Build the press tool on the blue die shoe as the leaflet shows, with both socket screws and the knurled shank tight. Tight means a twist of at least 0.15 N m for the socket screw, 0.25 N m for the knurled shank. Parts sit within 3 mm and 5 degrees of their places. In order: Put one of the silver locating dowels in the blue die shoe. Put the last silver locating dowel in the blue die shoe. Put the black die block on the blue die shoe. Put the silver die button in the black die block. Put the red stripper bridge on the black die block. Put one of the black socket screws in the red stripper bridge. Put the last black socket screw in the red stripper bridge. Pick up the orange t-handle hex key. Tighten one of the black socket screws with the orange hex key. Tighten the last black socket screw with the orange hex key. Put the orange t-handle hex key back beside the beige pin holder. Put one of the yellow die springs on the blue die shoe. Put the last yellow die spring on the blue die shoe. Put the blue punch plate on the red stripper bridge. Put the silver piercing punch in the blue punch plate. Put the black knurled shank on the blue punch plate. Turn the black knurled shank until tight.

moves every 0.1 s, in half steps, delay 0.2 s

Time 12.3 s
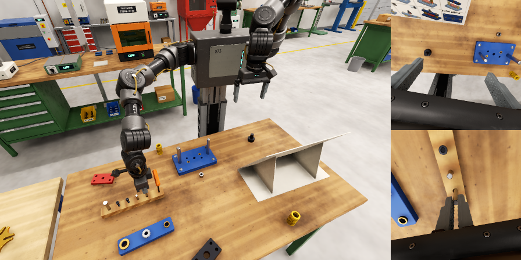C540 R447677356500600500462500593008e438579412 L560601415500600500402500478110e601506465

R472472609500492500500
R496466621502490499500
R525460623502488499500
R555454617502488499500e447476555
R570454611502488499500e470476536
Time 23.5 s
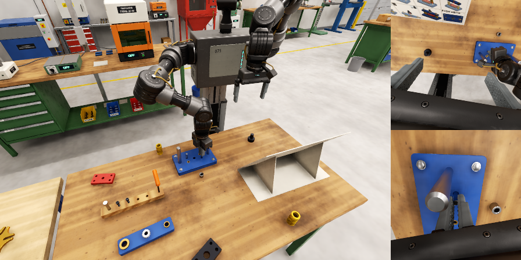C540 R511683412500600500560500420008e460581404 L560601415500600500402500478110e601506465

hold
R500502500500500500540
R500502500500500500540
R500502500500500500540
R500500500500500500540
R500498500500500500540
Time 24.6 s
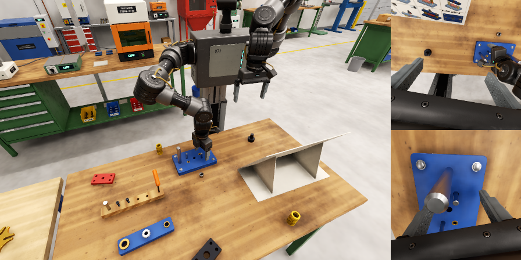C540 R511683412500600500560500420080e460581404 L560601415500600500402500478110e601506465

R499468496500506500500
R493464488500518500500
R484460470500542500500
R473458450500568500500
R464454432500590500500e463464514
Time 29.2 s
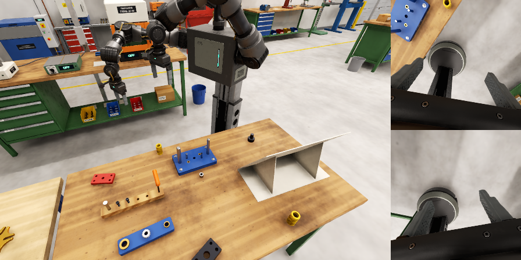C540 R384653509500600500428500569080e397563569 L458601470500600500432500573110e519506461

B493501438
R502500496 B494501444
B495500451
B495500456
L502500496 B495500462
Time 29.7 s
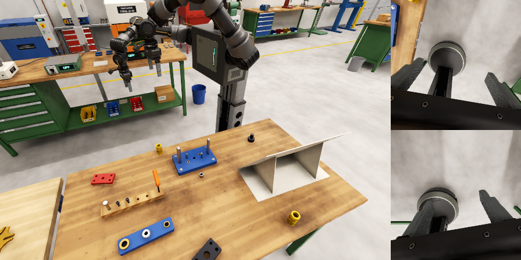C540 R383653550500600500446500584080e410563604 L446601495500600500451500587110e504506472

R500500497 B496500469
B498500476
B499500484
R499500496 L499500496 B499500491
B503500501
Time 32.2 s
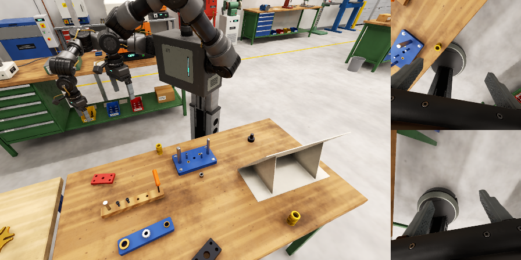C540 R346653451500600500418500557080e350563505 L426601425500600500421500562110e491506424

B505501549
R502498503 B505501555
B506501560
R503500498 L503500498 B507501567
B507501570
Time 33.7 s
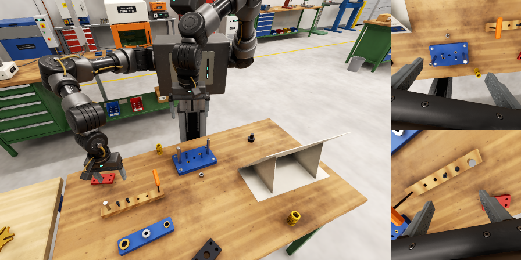C540 R431654347500600500402500482080e397563386 L506601385500600500401500488110e553506431

B507502572
B506502568
B505502563
L498500501 B505502558
B505502552
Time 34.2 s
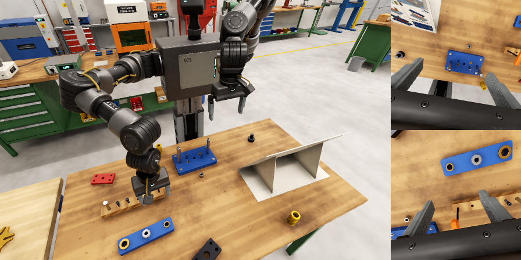C540 R476653330500600500410500456080e431563360 L538601387500600500408500462110e570506444

B504502545
R498500501 B503502538
R496500501 B502502532
L496498501 B502502524
R496498501500502500500 B501502517
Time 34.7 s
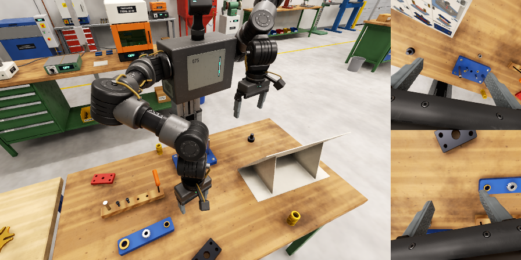C540 R506653327500600500419500441080e455563349 L557601393500600500416500446110e578506454

L497500500
R497500500
hold
hold
hold
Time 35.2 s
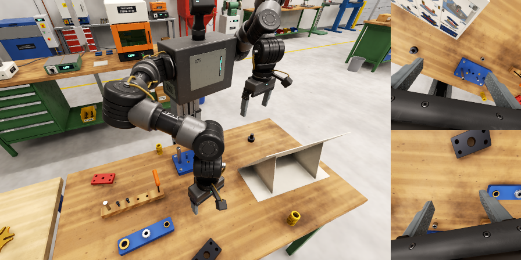C540 R512653327500600500421500439080e459563347 L560601395500600500418500443110e579506456

R502496499500504500500 B500500500
R501494492500512500500
R499504480500530500500
R500522467500550500500
R503546452500572500500
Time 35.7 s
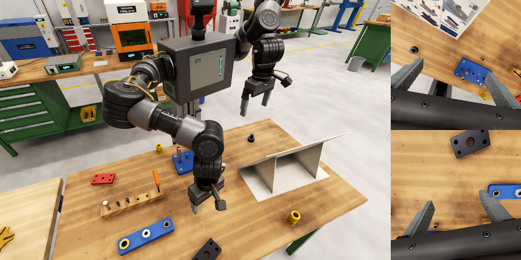C540 R512653325500600500418500443080e459564347 L561601395500600500418500443110e579506456

R504562441500588500500
R504572433498596501500
R502574432498600501500
R502574435498598501500
R503572439497594500500
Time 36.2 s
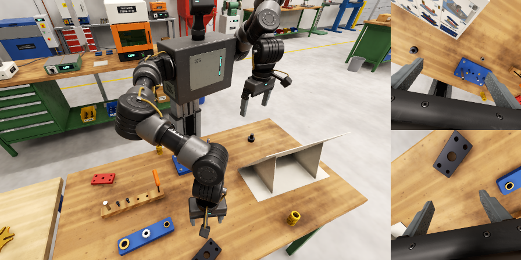C540 R513666312500600501400500509080e469578347 L561601395500600500418500443110e579506456

R503564449497578500500
R503554462497558500500
R503540478498532501500
R503526490498514501500e542530521
R502512496e511510507
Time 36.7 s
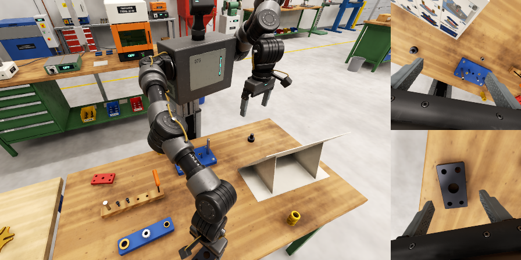C540 R513682299500600501428500569080e489594353 L560601395500600500418500443110e579506456

R499504498499500498500e497504500
Re497502500
hold
hold
R501512502
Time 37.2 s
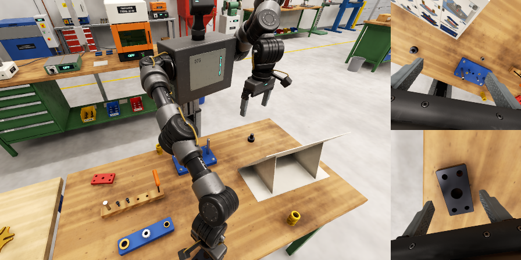C540 R513684299500600500430500571080e490596354 L560601395500600500418500443110e579506456

R500524503
R498536504
R498538501
R498534501
R501524502
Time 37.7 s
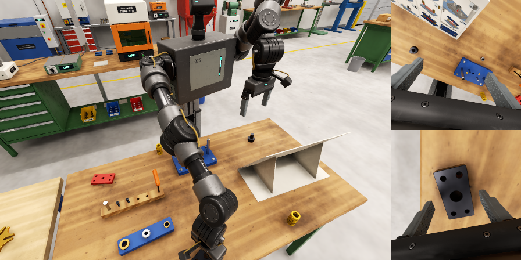C540 R513690299500600500430500571080e492601356 L561601395500600500418500443110e579506456

hold
R500504500
hold
hold
hold
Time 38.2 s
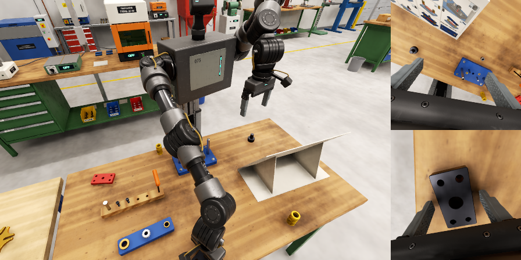C540 R513694299500600500430500571080e493604357 L561601395500600500418500443110e579506456

R500500500500500500460
R501498502500500500460
R501498502500500500460
R500500500500500500460
R500500500500500500460
R500500500500500500490
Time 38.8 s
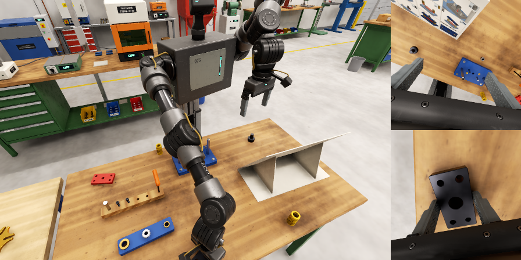C540 R513694299500600500430500571055e493604357 L561601395500600500418500443110e579506456

R500500500500500500490
R500500500500500500490
hold
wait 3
R500496500 L500496500
R500484500e501486502 L500484500e500486500
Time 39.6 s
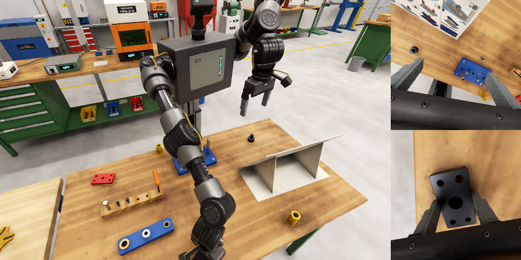C540 R513694299500600500430500571055e493603357 L560601395500600500418500443110e579506456

R500466500e503468500 L500468500e500468500
R500446500e502450499 L500452503e498454501
R500428503e497436492 L499442506e498450504
R500432503e495438494 L499444506e498452504
R501440502e498446497 L501448504e500454503
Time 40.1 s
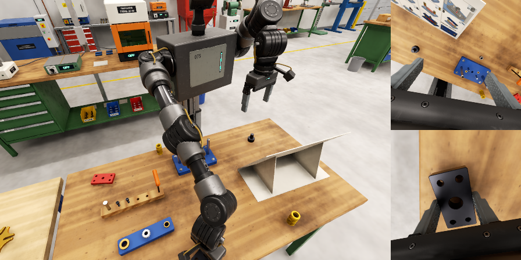C540 R513686299500600500430500571055e493595356 L561593395500600500418500443110e579498457

R500454500e501454502 L500458503e502456499
R502450499e502452499 L500456500e502454499
R500452500e501452502 L500458503e500456497
R500458503e502460503 L501464504e501458494
Re505482506 L499482506
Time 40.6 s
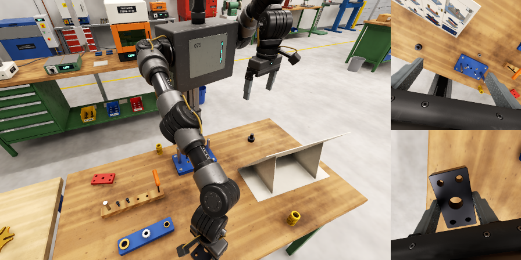C540 R513674299500600500430500571055e493583356 L561581394500600500418500443110e579486457

hold
hold
R503492498
hold
hold
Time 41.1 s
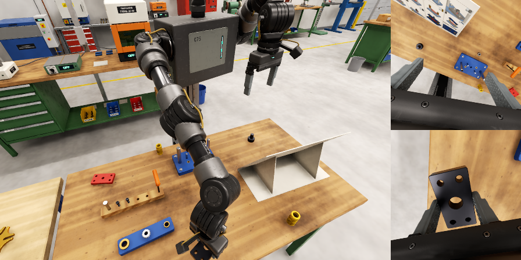C540 R513672299500600500430500571055e494582357 L561579395500600500418500443110e579483456

R496488511498502501500e479482486
R496482521e449470471
R497480538501504502500e411460461 L500498503
R497482551502504499500e391468462
R492486565502506499500e395480471
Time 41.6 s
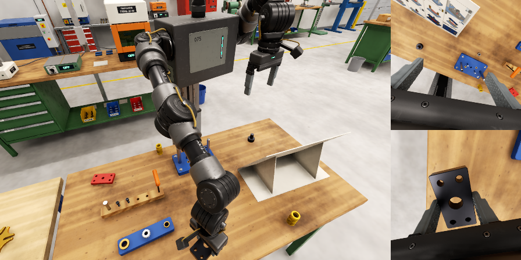C540 R512670303499600500431500572055e485577352 L561579395500600500418500443110e579483456

R491488586500508497500e400492480
R491494611502510499500e404502489
R491496624500512500500e413508497
R489502631502512499500e434516501
R489502634502512499500e453506502
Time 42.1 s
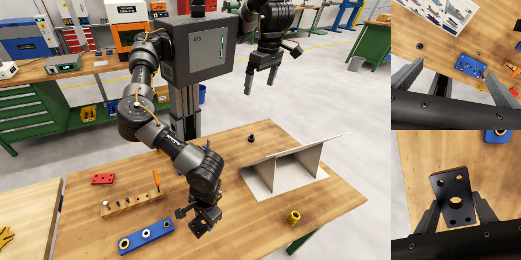C540 R510669325499600499437500577055e460576348 L560579395500600500418500443110e579483456

R485504636503514500500e468504502
R487504638503514500500e484506502
R487504638503514500500e500500500
R488504637503512500500e516504500
R487504635503512500500e536500500
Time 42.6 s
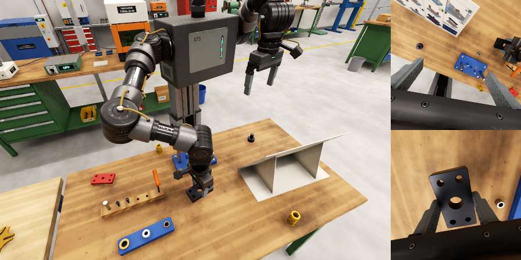C540 R507671357500600499446501584055e452578348 L560579395500600500418500443110e579483456

R485506636501512502500e551506500
R487504635501514502500e574506503
R487504635501514502500e587516507
R488502630503512500500e602520519
R487504620503510500500e612518526
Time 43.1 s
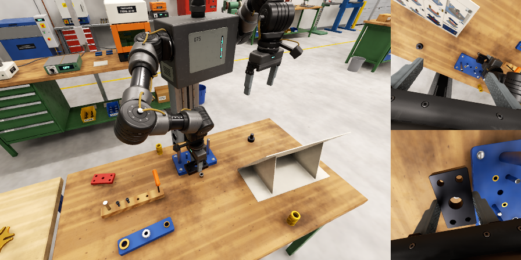C540 R503673390500600499457501590055e466580349 L560579395500600500418500443110e579483456

R490504597501510502500e606520531
R492506565e572522527
R496508537e538520519
R497506515e515512509
R498500504500502500500e504502502
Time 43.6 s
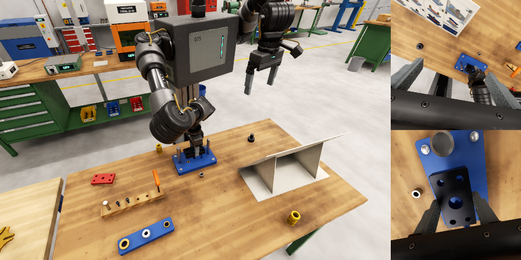C540 R501675411500600499462500593055e487586356 L561579395500600500418500443110e579483456

Re502496499
hold
hold
hold
R500504500
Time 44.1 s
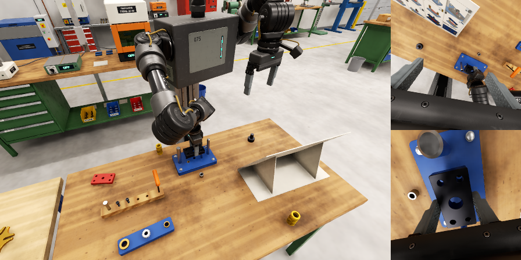C540 R501676412500600500463500593055e487587356 L561579395500600500418500443110e579483456

R500514500500498500500
R500518500
R500520500
R500528500
R500536500
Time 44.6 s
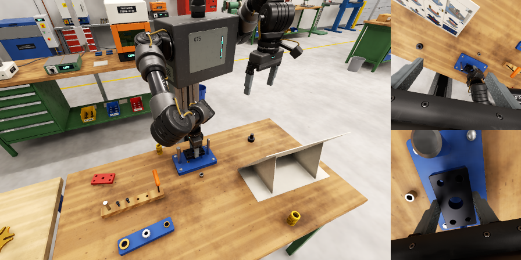C540 R501680412500600500462500593055e485590357 L560579395500600500418500443110e579483456

R500532500
R500520500
R500508500
hold
hold
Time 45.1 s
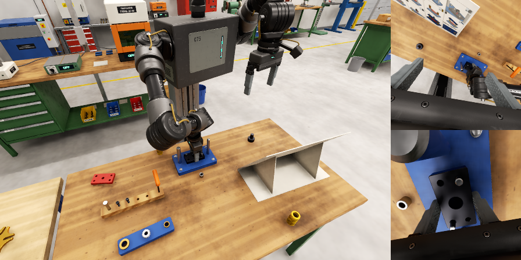C540 R501687411500600500463500593055e481596358 L560579395500600500418500443110e579483456

hold
hold
R498502501500500500524
hold
hold
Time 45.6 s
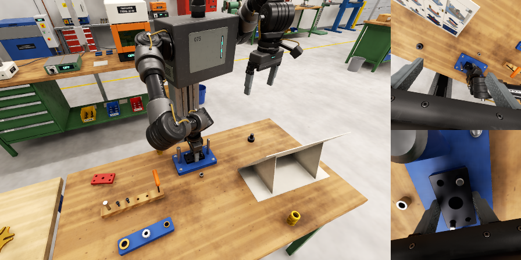C540 R501688411500600500463500593058e480596358 L561579395500600500418500443110e579483456

hold
hold
R500500500
R500492500e510488497
R501478502
R502466499
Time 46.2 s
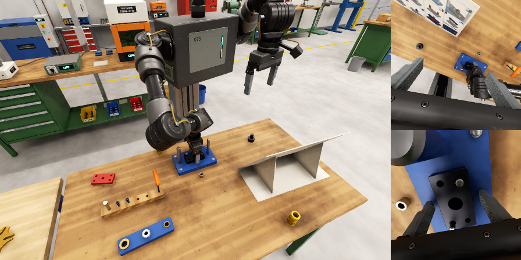C540 R501687411500600500462500593079e481596358 L560579395500600500418500443110e579483456

R503460495
R511458476
R522460447500496500500
R522468419500494500500
R518480397501492502500
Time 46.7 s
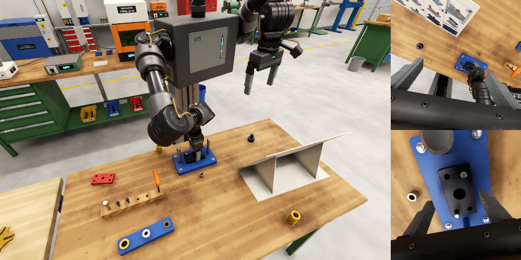C540 R503678407500600500462500592079e482586354 L561579395500600500418500443110e579483456

R490488391501492502500
R454488394500492500500
R419486416499492498500e366462486
R396486442499492498500e361466498
R388488481500492500500e369480509
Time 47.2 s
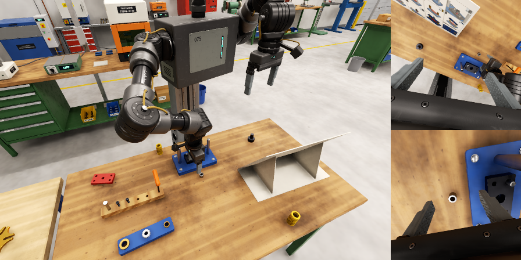C540 R497674382499600500455500590079e457575348 L561579395500600500418500443110e579483456

R391492523500492500500e388492517
R405498547500492500500
R427504553500494500500
R450512540
R475518520
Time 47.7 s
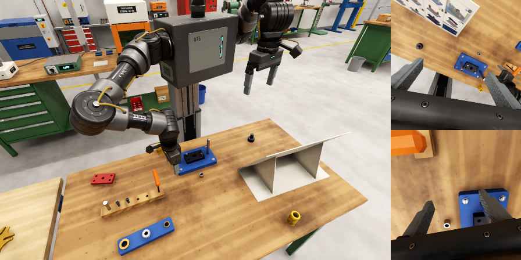C540 R472673386500600500449500586079e430573351 L560579395500600500418500443110e579483456

R492518506
R498510501
hold
hold
hold
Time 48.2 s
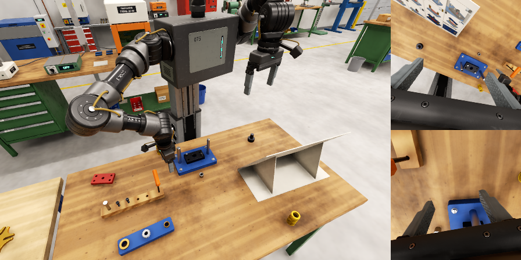C540 R469676388500600500449500586079e427576353 L561579395500600500418500443110e579483456

hold
hold
B500500494
B499500483
B498500469
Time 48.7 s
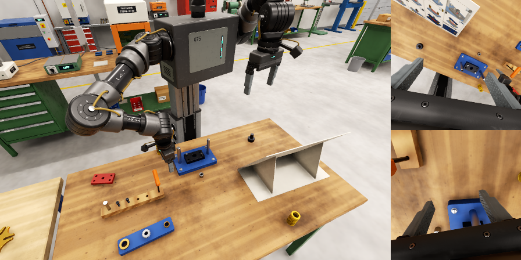C540 R469676388500600500450500586079e427576353 L560579395500600500418500443110e579483456

R496500501 L494498499 B498500458
B497500448
L494500499 B497500440
R498500501 B497500432
B496500427
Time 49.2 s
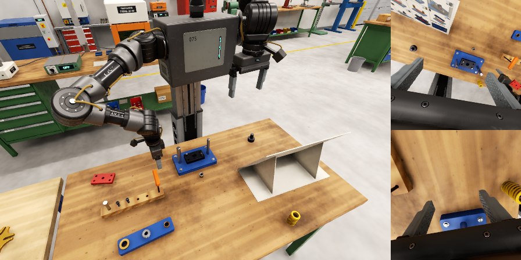C540 R451676396500600500465500594079e404576369 L542579387500600500409500458110e571483444

B496500423
R500500503 B496500422
L497498502 B496500424
B496500428
B496500433
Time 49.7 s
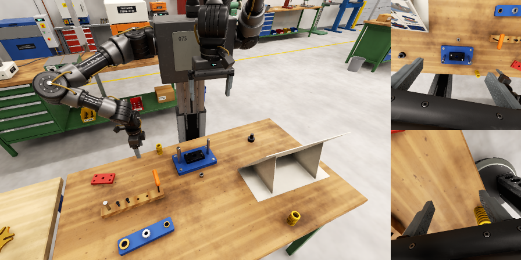C540 R425676416500600500493500600079e372576403 L509579382500600500401500485110e553483428

B497500439
L506500501 B497500449
B498500459
B498500470
R503500498 B499500482
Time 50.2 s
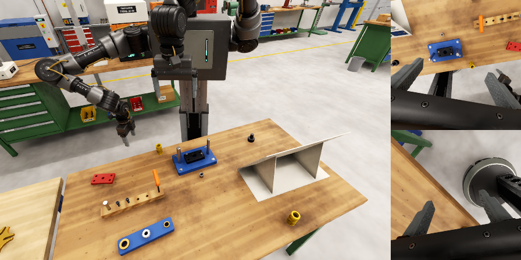C540 R409676436500600500514500599079e355576434 L485579384500600500400500506110e538483420

hold
R503498498 L506500498
hold
hold
hold
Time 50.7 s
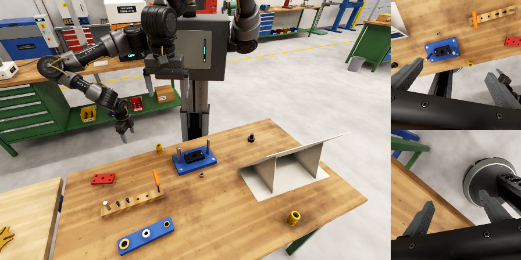C540 R408676438500600500517500599079e353576438 L482579384500600500400500510110e536483419

hold
R497494492 L501500502500496500460
R494488479500498500500 L507508499500492500460
R482490451500494500500 L516532500500484500460
R469500422500492500500 L523562500500474500460
